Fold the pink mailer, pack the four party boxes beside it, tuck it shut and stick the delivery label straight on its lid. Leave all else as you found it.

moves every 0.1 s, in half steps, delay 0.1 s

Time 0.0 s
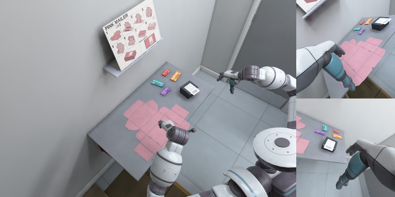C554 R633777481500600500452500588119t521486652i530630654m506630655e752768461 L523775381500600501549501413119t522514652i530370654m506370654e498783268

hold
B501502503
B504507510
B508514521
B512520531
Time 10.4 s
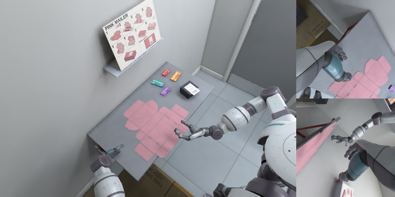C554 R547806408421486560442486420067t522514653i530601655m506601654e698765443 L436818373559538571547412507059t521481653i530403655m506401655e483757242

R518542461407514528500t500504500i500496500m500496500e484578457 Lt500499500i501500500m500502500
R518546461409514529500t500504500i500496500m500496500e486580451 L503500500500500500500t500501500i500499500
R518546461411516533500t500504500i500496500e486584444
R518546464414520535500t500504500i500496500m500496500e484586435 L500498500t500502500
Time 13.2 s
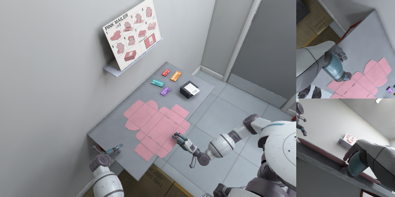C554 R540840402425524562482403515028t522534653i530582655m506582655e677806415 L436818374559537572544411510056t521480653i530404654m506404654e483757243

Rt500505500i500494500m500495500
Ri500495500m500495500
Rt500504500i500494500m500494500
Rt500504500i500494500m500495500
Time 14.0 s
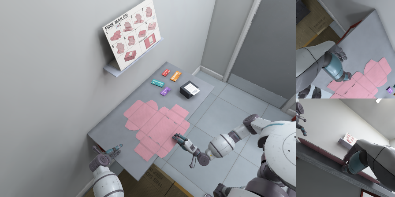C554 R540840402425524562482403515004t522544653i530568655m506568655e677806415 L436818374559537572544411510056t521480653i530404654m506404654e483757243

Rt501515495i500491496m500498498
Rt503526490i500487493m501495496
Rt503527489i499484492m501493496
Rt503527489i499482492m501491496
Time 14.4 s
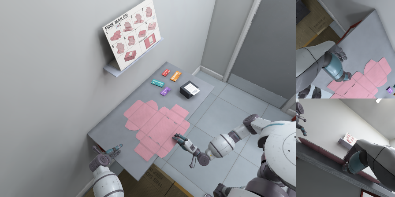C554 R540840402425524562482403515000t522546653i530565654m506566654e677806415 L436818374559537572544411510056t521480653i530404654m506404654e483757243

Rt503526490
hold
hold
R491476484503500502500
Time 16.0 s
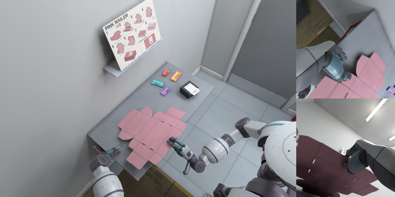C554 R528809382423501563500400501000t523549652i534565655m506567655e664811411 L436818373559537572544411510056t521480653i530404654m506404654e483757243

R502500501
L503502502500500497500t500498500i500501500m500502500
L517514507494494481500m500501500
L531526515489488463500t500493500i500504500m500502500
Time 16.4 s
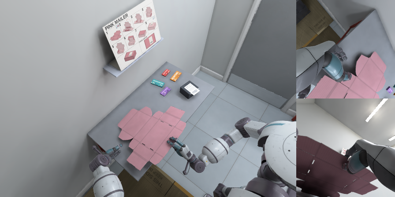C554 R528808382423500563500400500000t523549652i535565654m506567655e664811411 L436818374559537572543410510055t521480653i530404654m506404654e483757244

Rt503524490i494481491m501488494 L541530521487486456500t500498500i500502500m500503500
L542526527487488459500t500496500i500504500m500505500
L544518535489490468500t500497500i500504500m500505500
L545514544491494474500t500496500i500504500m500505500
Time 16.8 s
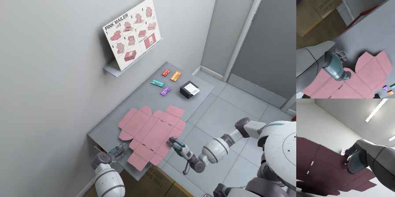C554 R528808382423500563500400500000t523547653i539562653m506568655e664811411 L444823378561526575515403521048t521476653i530408654m506408654e484761252

Rt504526489i490483491m501487492 L548508550494496484500t500496500i500504500m500505500e503508541
L548506558495498489500t500496500i500504500m499500500e500504539
L546502559496498492500t500496500i500504500m500498500e500504542
Rt506525490 L545508554494498491500t500496500i500504500
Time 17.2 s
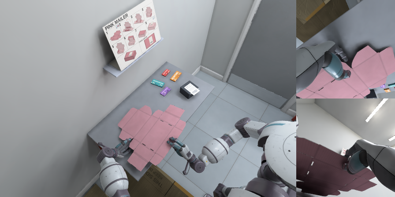C554 R528808382423500563500400500000t522548652i536563654m507567655e664811411 L453825387561521576501403526038t522472653i530412654m506413654e484763260

L528500534t500496500i500504500m500498500
L509502511t500496500i500504500
Lt500496500i500504500
Lt499496500i500504500
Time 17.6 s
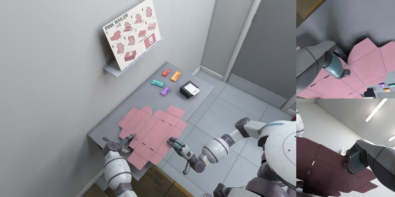C554 R529808382423500563500400500000t522548652i534564654m507567654e664811411 L461826396561521576496404529031t522466653i530418654m506411654e485764266

Lt499496500i500504500
Rt508525490m499488494 Lt500496500i500504500
Lt500496500i500504500
Lt500496500i500504500
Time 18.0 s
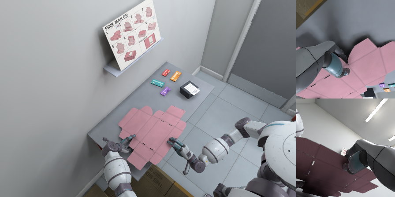C554 R528808382423500563500400500000t522548652i534564654m507567654e664811411 L460826396561520576496404529024t521461653i530423654m506411654e485764266

Lt500496500i500504500
Ri495480490m501487493 Lt500496500i500505500
Lt500496500i500505500
Rt509525490i497481491 Lt500496500i500505500
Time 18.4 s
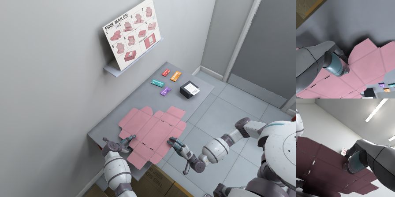C554 R528808382423500563500400500000t522548652i532564654m505566654e664811411 L460826396562520576496404529017t522457653i529428655m506411654e485764266

Ri500484493 Lt500501500i500505500
Ri503486494 Lt500499500i500501500m500501500
Lt500493497i500503498m500502499
Lt501486496i500506497m500504499
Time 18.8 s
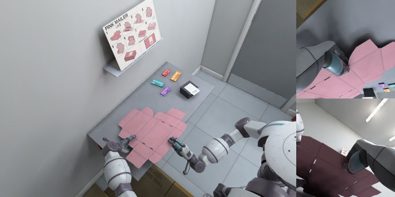C554 R528808382423500563500400500000t522548652i527565654m505566654e664811411 L460826396561520576496404529014t522456654i529433655m506411654e485764266

Rt506525489i500482492 Lt501484495i500509496m500505499
Lt501487495
Lt501488496i499511496
Ri496480490 Li499512496m500502500
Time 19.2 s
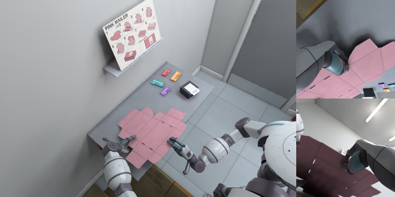C554 R528808382423500563500400500000t525548652i533565654m505565654e664811411 L460826396561520576496404529007t522451652i530432654m506416653e485764266

hold
Rt504525490i497481491 Lt501487496
R500502500i502485494 L500500500502502504500
R500514500493500495500i503486494 L497502505513506519500
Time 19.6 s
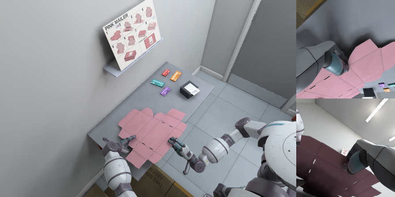C554 R528808382423500563500400500000t523547652i526565654m505565654e664811411 L460826396561520576496404529006t522452653i529433654m506418653e485764266

R500528500489500488500 L493506507525508534500
R498534499487500484500t503525490i500483492 L495506504532510542500
R497534500485500482500 L497504500532512545500t501485495i500513495
R496536502484500484500 L500508500532512545500
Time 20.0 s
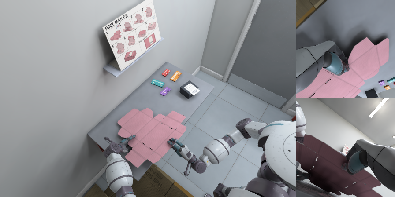C554 R528814382423510563492400506000t525548652i529565654m505564653e666812410 L459826397562522576518403514005t523452653i529432655m505421653e486766260

R495534504487500484500 L503508500535512544500e512522448
R492532504487500484500 L505508496536512542500e517524448
R491530506485500482500t501526490m502492495 L508508496536514542500t496485494m500494501e522530452
R491528506485500482500 L512506494536514542500
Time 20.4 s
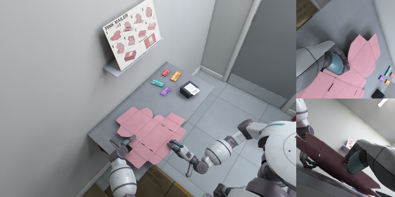C554 R529822382425526561480403517000t525547653i529565654m505563652e668813408 L459826397561525575548413489005t526452653i530430655m506422652e488769250

R491526506485500482500 L517506493535514544500t493487495i499515494m500498500
R490522508485500482500t501527489i500485494m500493496e499496504 L520502489535514544500t492489496
R488520506485500482500e495496507 L524500490535516541500t491492497i500518494m500501500
R488518506487500481500 L528500488535516541500
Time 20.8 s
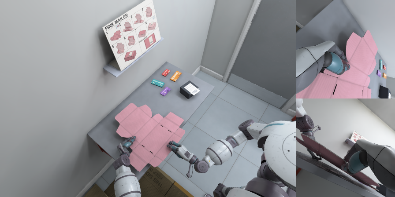C554 R528828382429542557468409527000t524546653i530563653m507562652e670813408 L460827395560526575571439465005t528447651i529426656m506418653e493776241

R490516508485500482500 L529502486533516543500
R491508506489500488500t500528489i498485493 L528496485532516545500
R495506504494500491500 L528494485531516543500
L527498482529516545500i499517494
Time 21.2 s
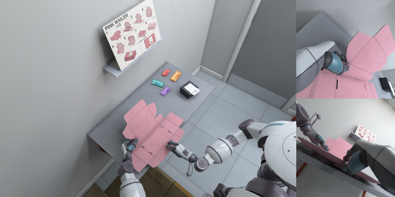C554 R527832383434554553459416535000t525545653i531563654m506563652e670812408 L465826393561528574579469447004t524449652i531430656m506418653e503788235

L528498481528516547500
L528500481526518547500e566562507
L528504481524520546500
L528510481521522547500
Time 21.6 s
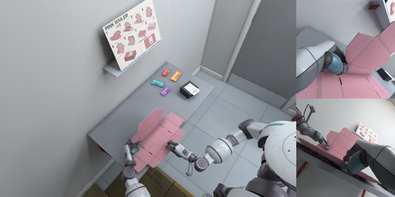C554 R527833383436556552457417536000t525545653i532563654m506563652e670812408 L471825388559535573574512434005t522451653i531433655m506419653e517802234

Rt499529488m500493496 L530516482520522548500t497488496i498513494
L529520483520524548500
L526524484516524543500
R499500502498500499500 L514518490510516527500t499487495
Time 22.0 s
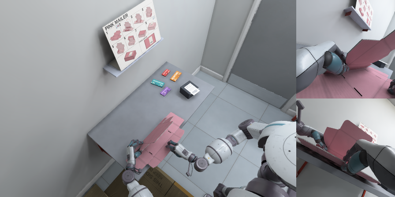C554 R527833383436556552457417536000t525545653i532563654m506563652e669812408 L476828384556545570553545428006t521452653i530434654m506419653e527810238

L507512497
R500498500498500499500 L506512499
R498498499 Lt499490497
L503508500497500498500t500486495i499518493m500501499
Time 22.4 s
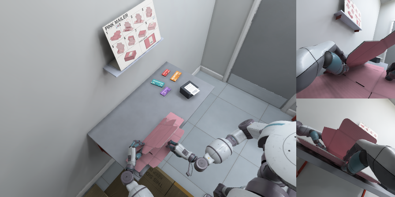C554 R527833383436557552456418536000t524545653i531563654m506563652e670812408 L478829383555547569543555428005t521450652i530431655m506419653e529812241

R498496503498500499500 L494500508493492483500t501479492i499523490m500504499e489490488
R497494505495500494500 L484492516485484465500t501478491i499524490m500504499
R494492505485500482500 L475490519481480457500t502477490
R490488508476500471500e486490517 L472488519479478456500i499521490
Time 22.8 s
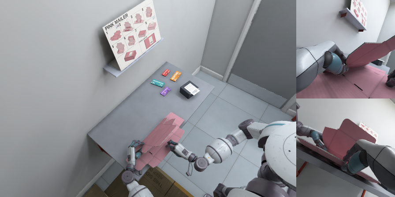C554 R526832383437558551455419537000t524545653i532563654m506564652e669812409 L477828384557543570554544428003t520451653i530433654m506422652e526810239

R488484511469498464500e473484525 L476490517479480461500t501476490
R486484512465498459500t498529488e463482525 L480492515481482465500
R485484511465498456500e451482524 L482496512483486469500
R482482512465498456500e441480525 L483496510484488474500
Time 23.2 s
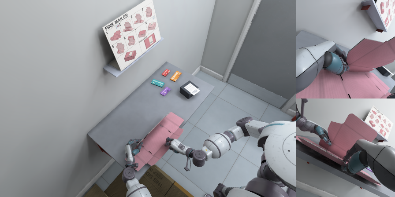C554 R524830385454580538438440551000t524545653i532564654m506564652e664810413 L472826388559536572573513433001t523451653i537436654m506423652e517802234

R480486515465498456500e432480523 L483500510484488477500
R479490517465498456500e429478521 L483500510486490478500t501476490
R479496517465498459500e432480516 L484502509487492481500
R480496515471500465500e439482511 L484502509486492485500t501482493i493515493
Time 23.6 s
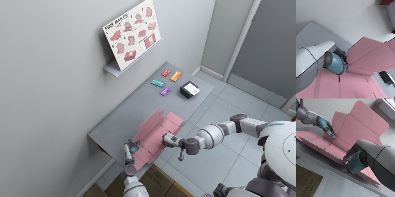C554 R521828387477596518426471561000t524546653i532564654m506564652e651806418 L469826390559534573579493439001t522451653i537436654m506423652e507792233

R488500511480500476500 L489502505490494490500t500494498i497505498
R492500504489498488500 L493502503495498494500t500501500i501500500
R498502503493498493500 L498504503496498495500m500499500
R498500503495500494500t497529487m501493497 L498502503
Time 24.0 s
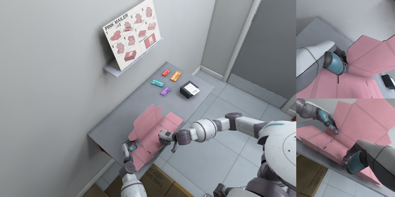C554 R519828389498600501423498563000t524546653i532564654m506564652e642803419 L466826392559533573580479445003t523451653i536434655m506423652e502786234

R495502504496500495500 L496502502498500499500i500501499
R495502504496500495500 L494502498t500502500i498498500m500497501
R496502502m500494498 L490502493500500503500t499507500i499493500m500494501
L486502488504502505500i497494499m500496501
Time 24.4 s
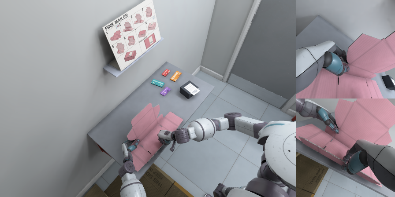C554 R518828390502600498423502563000t524546653i532563654m506564652e640803419 L465826392559534573580477445006t523453653i537433655m506421652e501786234

L479502481506504509500t499507500i499491499m500495501
L472500471506504512500i495491499m500496501
L462502456505506513500t500506500i495490500m500492501
L455502446507506515500
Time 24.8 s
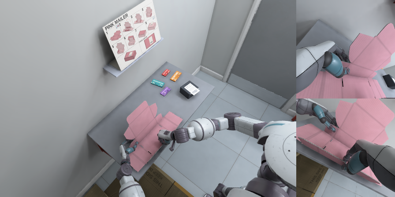C554 R518828390502600498423503563000t524546653i532563654m506564653e640803419 L461827388559535573581484443022t521461653i534422654m506415654e504788233

L448502439506506516500t500507501i498495501m500492501e514510483
L442502440507508517500t500506500m500494500e509508494
L434506469507516517500t500508500i500495500m500492500
L436516504508524513500t500504500i500498500m500496500
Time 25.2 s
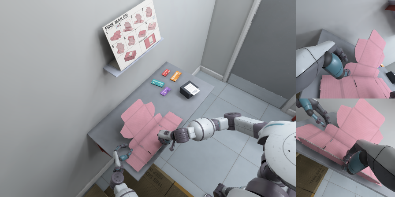C554 R518828390502600498423503563000t524546653i532563654m506564653e640803419 L450827375558539572579496438038t521468653i530414654m506406655e507791230

L447516531508526510500t500505500i500496500m500495500
L457516543505524506500m500498500
L462514544504524505500m500499500
L468510539504522505500i500499500m500502500
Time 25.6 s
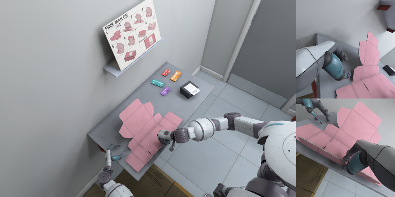C554 R518828390502600498423503563000t524546653i532563654m506564653e640803419 L438830379567540563566506425049t521474653i530410654m506400654e503792253

L481506523502512504500m500503500
Lm500503500
Lm500503500
Lm500503500
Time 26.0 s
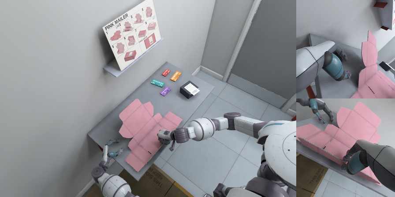C554 R518829390502600498423503563000t524546653i532563654m506564653e640803419 L434832384572539556558509419049t521475653i530409654m506402654e499786271

Lm500503500
L500502503m500503500
hold
L500502503m500502500
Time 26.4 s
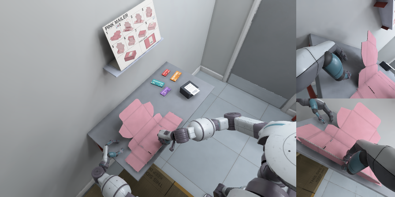C554 R518828390502600498423503563000t524546653i532563654m506564653e640803419 L434832384572540557558509419047t521475653i530409654m506405654e499786271

Lm500502500
hold
hold
R500506500t496530487m501494497 L500500527t500502500i500498500m500499500
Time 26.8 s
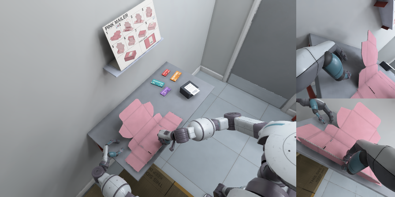C554 R518828390502600498423503563000t524546653i532563654m506564653e640803419 L434832384572540557558509419046t521475653i530409654m506408654e499786271

R500510500 L505500555500502500500m500498500
L519500567t500504500i500496500m500496500
L533504557499504502500t500502500i500498500m500498500
R500502500 L545504529499510502500t500504500i500496500m500497500
